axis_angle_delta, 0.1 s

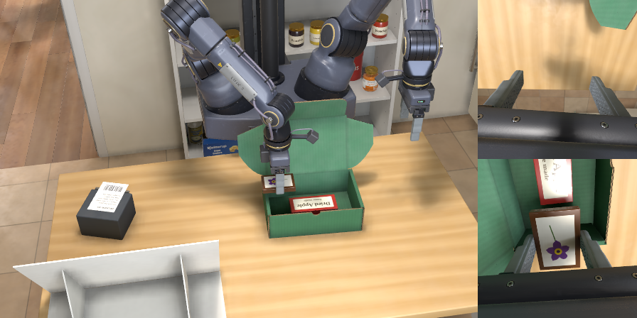R 431 -73 129, 0 0 -100, 99 -11 0, 57. L 439 265 260, 0 0 -100, -99 10 0, 88. Base. Camera 1670 -325 1218, -78 10 -62, 16 99 -5

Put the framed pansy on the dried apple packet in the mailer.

right position: 0.6 5.4 -0.1; rotation: -0.04 -0.67 0.74 0.7; gripper: 4.3
left position: 0.0 0.0 0.0; rotation: -0.44 -0.90 -0.01 0.1
base: 0.0 0.0 0.0
